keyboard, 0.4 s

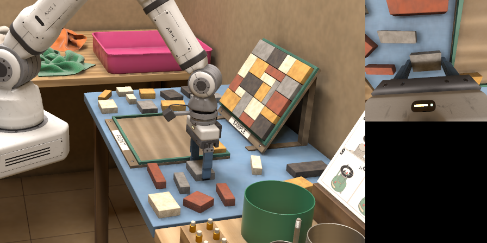R 76 639 1312, 1 100 0, -31 0 95, 76. Camera 661, 2 37 93, 100 -5 0

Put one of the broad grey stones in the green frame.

> a2 r43 w18 x9
